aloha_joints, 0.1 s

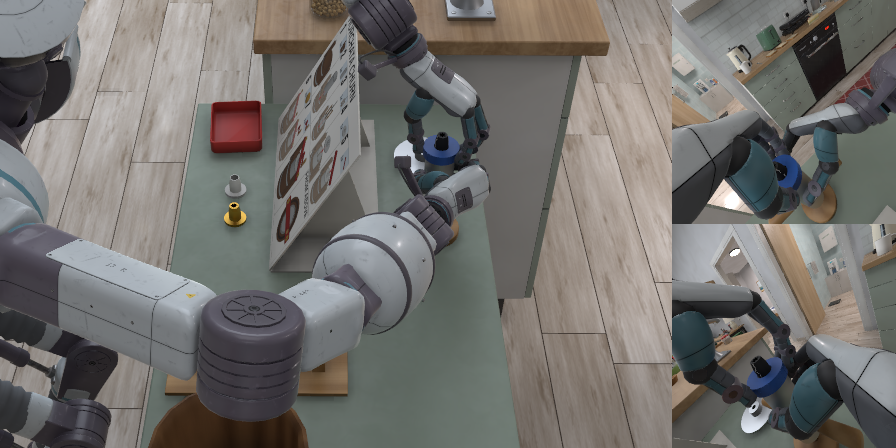R joints -46 142 64 100 127 -2 37, 800 81 898, -17 86 -49, 98 21 1, 41, tips 23 26 153, 30 87 154, 6 88 154. L joints 169 30 -140 106 89 -33 56, 799 82 954, 0 -1 -100, -94 33 0, 49, tips 22 -21 153, 31 -90 155, 5 -90 155. Torso joints 292. Base. Camera 535 -1176 2013, 5 72 -70, 100 -7 0
[2.953, 0.519, -2.442, 1.853, 1.556, -0.570, 0.981, 0.41, 0.022, -0.021, 0.153, 0.031, -0.090, 0.155, 0.005, -0.090, 0.155, -0.799, 2.475, 1.123, 1.750, 2.214, -0.027, 0.646, 0.35, 0.023, 0.026, 0.153, 0.030, 0.087, 0.154, 0.006, 0.088, 0.154, 0.292, 0.000, 0.000, 0.000]

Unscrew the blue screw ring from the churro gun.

[2.929, 0.500, -2.384, 1.872, 1.407, -0.769, 1.340, 0.29, 0.028, -0.071, 0.135, 0.030, -0.056, 0.143, 0.006, -0.071, 0.148, -0.805, 2.480, 1.118, 1.744, 2.216, -0.033, 0.648, 0.22, 0.027, 0.076, 0.133, 0.029, 0.054, 0.142, 0.007, 0.070, 0.148, 0.291, 0.000, 0.000, 0.000]
